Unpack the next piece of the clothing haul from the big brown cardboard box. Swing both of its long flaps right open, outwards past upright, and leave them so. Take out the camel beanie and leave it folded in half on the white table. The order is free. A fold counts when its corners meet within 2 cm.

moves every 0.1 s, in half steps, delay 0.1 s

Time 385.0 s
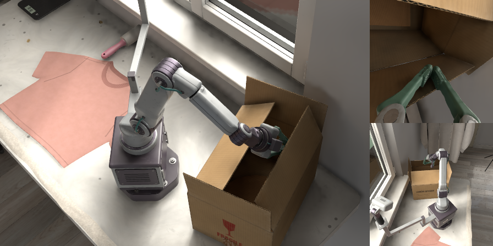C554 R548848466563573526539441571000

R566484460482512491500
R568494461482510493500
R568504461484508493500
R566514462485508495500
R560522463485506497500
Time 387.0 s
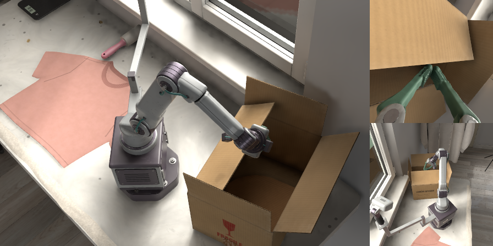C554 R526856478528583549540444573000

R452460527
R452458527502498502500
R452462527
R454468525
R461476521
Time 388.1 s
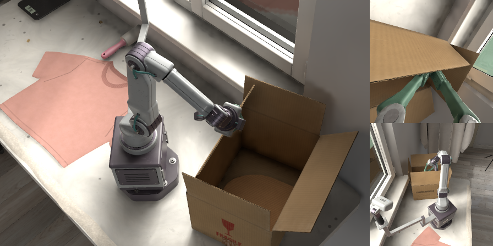C554 R510844487526583549540444573000

R548508471479500510500
R566514460470500516500
R575520454467500518500
R570538459469500520500
R557560467471500519500
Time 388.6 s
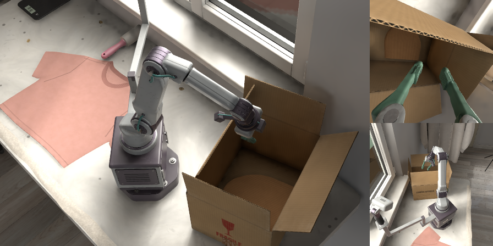C554 R526848477515595528545469583040

R535580481478500514500
R517592495486500511500
R505596503489500508500
R501596504491500508500
R499594504493500507500
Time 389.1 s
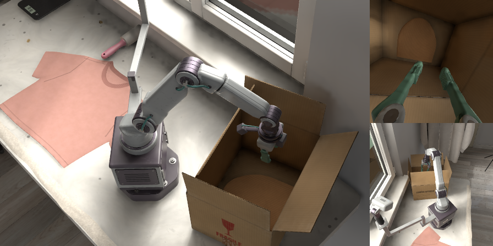C554 R533871475502599512547488587040

R501594506493498507500
R501594504491498508500
R501590504491500508500
R499574504493500505500
R500554502494500503500
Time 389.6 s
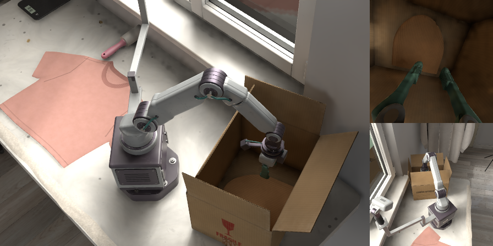C554 R533897476495600505547498588040

R500528502
hold
hold
hold
hold
R515520505498500502500
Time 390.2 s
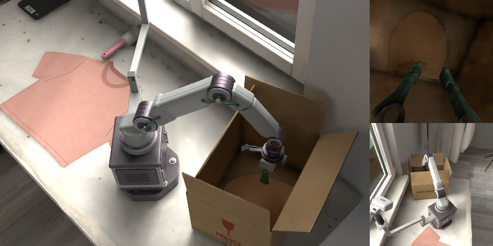C554 R533903476494600503547500588040

R531542513496500503500
R542560519494500503500
R549568522494498503500
R542566519494498503500
R533558514496500501500
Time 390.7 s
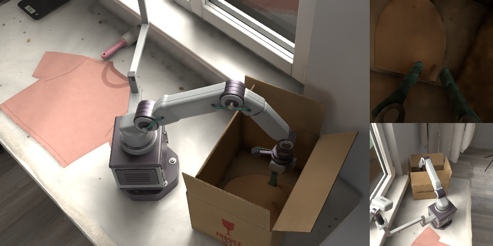C554 R543916481490600499546505588040

R520548509
R509540504498500498500
R504530501
R500522500
R500512498
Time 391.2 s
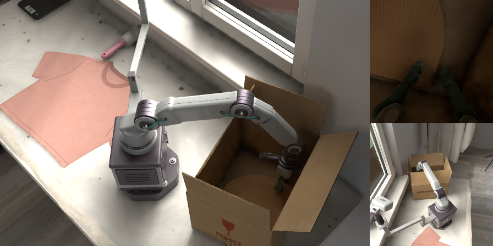C554 R547927483490599497547507588040

hold
hold
R500504500
R500506500
R500506500
hold
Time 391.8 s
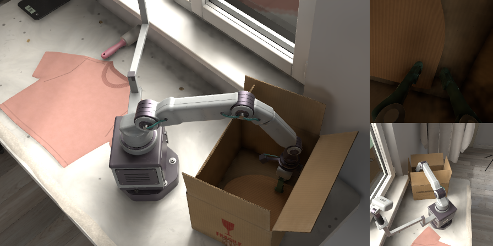C554 R547929483490599497547508588040

hold
R498506500502500500493
R498508500502500500487
R496508501
R496508503502500500492
R497508505
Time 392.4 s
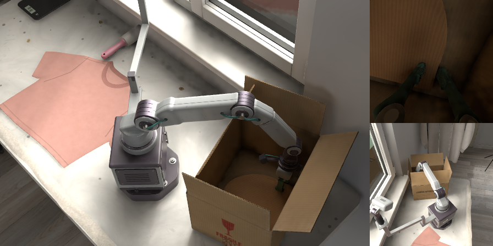C554 R547929482491599496547508588027

R497508505502500500490
R495508505502500500490
R495508505502500500495
hold
R494506503502500502495
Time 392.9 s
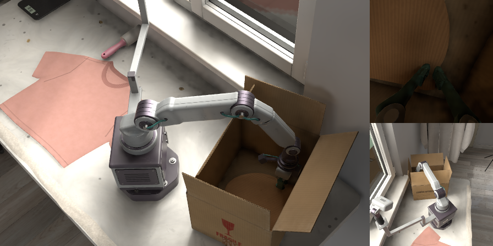C554 R546929483491600497547507588005

hold
R494506503
hold
R494506503
R494506503
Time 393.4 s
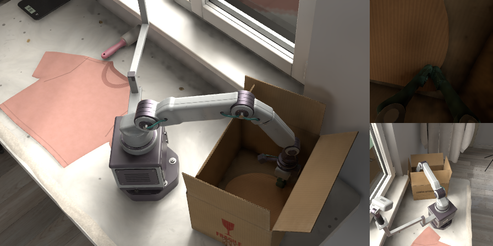C554 R546929483491600497547507588000

hold
hold
R498494502498500502510
R502482502497500505538
R507480505495500505500
R509486506492500503500
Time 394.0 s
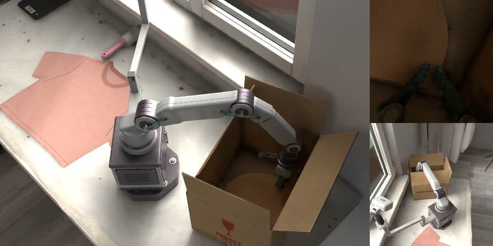C554 R546927484489599495547510588030

R507500505494500503500
R502512502
R500516500
R500516500
R500510500
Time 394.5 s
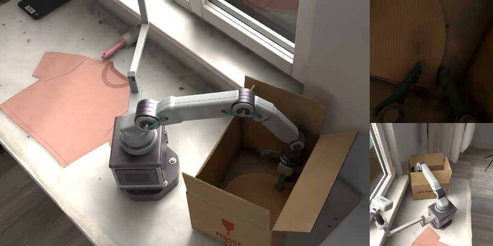C554 R547929484487599492546513588038

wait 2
R498506500500498500494
R498508500500498500487
R496508501500500500500
R496508503502500500490
R497508505502500500500
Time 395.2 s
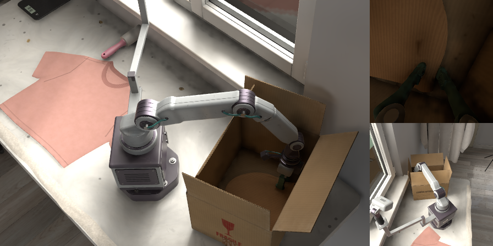C554 R547929484488599491546514588023

R496508503502500500490
R495510505502500500490
R495510505500500500494
hold
R494510503
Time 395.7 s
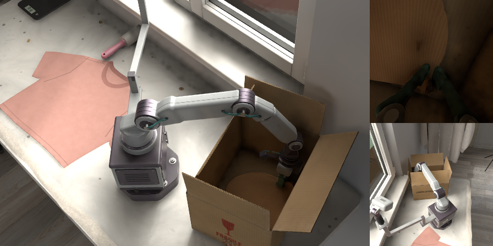C554 R547929484488599491546514588006

hold
R493510505502500502500
hold
R492510503502500502490
R492510503
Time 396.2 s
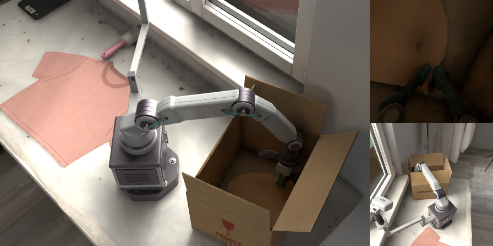C554 R546929485489599491546513588004

hold
hold
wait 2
R494490503506498499500
R496470503511498494500
R501456496513496492500
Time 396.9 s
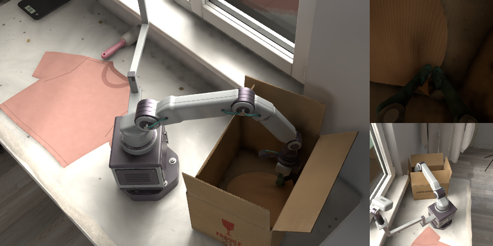C554 R546927485490599494545510589002

R500448488511496492500
R494444479507496493500
R488444470503494495500
R484456454503494495500
R479474441501496496500
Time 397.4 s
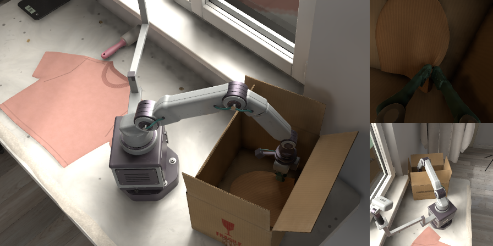C554 R544913479497600501542501591002

R478494437499496496500
R478510437497498496500
R480524445
R484532454498504498500
R487536462498506498500
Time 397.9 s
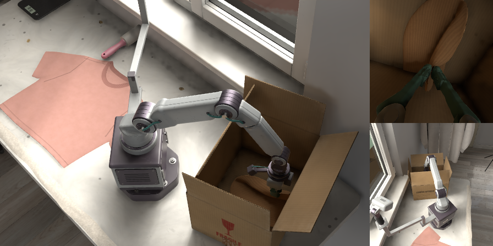C554 R539915463500600501540499592002

R488534470500506500500
R493520483
hold
hold
hold
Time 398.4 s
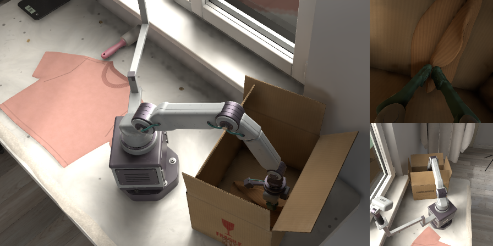C554 R537920458500600500543500590002

hold
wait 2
R499510494503502495500
R496518487508506490500
R491520485510508488500
R493518485508506488539
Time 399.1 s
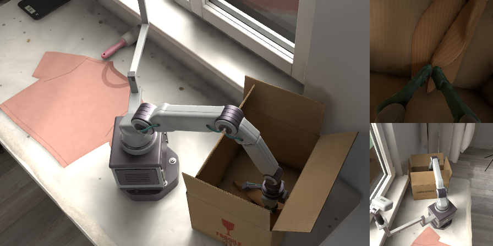C554 R536923456506600505546493588002

R495510485505504493500
R494502487
R497500492
hold
hold
